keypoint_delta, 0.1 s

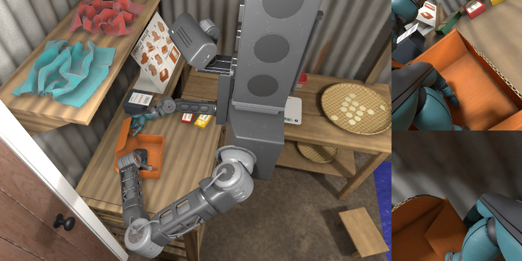R -325 1077 799, -39 35 -85, -91 -1 41, 8, tips 15 29 124, 16 60 124, 6 43 70, -10 41 62. L -264 1189 690, 0 100 0, -7 0 -100, 20, tips 15 -23 124, 15 -72 125, 7 -43 74, -10 -40 66. Base. Camera 1216, -1 80 60, 100 2 0

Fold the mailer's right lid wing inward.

R500502496493499504507499498t502509498i502492498m500500498r500500498 L503512498500501497501500506t497499500i500497501m500500500r500500500
